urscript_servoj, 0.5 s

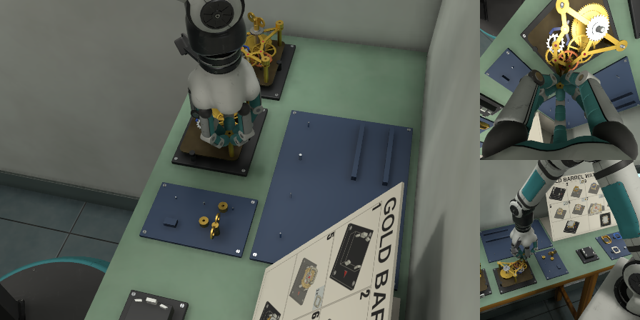R joints 7 34 115 0 31 27, 534 -54 77, 0 0 -100, 84 -55 0, 11, tips 0 -13 146, 13 -3 145, 8 11 145, -7 11 145, -13 -4 144. Torso joints 768. Base. Camera 421 -609 711, 14 61 -78, 95 -30 -6
servoj([0.1164, 0.5851, 2.0013, -0.0010, 0.5498, 0.4631])
rq_move(237)
set_thumb([0.000, -0.013, 0.146])
set_index([0.013, -0.003, 0.145])
set_middle([0.008, 0.011, 0.145])
set_ring([-0.007, 0.011, 0.145])
set_little([-0.013, -0.004, 0.144])
set_torso([0.768])
set_base([0.000, 0.000, 0.0000])

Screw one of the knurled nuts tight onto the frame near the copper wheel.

servoj([0.1183, 0.5832, 2.0041, 0.0075, 0.5500, 1.5063])
rq_move(255)
set_thumb([0.000, -0.009, 0.143])
set_index([0.007, -0.002, 0.141])
set_middle([0.002, 0.006, 0.140])
set_ring([-0.004, 0.004, 0.141])
set_little([-0.009, -0.004, 0.142])
